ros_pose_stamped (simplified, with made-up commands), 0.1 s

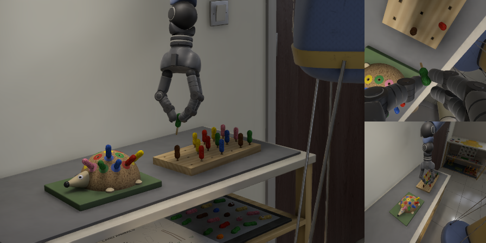R 520 -343 978, -1 32 -95, -100 9 4, 8, tips 0 -14 177, 15 13 177, -15 20 178. Base. Camera 55 1146 1357, 28 -93 -25, -96 -28 -3
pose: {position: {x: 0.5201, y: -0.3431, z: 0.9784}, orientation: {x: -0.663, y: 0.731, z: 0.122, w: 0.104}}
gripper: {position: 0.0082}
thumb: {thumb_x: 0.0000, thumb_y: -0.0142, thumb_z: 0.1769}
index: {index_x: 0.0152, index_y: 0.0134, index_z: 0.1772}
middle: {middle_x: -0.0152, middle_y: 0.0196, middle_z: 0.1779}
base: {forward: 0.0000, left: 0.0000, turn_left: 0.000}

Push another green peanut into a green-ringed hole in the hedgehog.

pose: {position: {x: 0.5497, y: -0.2974, z: 0.9802}, orientation: {x: -0.642, y: 0.746, z: 0.093, w: 0.150}}
gripper: {position: 0.0000}
thumb: {thumb_x: 0.0000, thumb_y: -0.0015, thumb_z: 0.1715}
index: {index_x: 0.0152, index_y: -0.0015, index_z: 0.1710}
middle: {middle_x: -0.0152, middle_y: 0.0199, middle_z: 0.1780}
base: {forward: -0.0001, left: 0.0000, turn_left: -0.001}
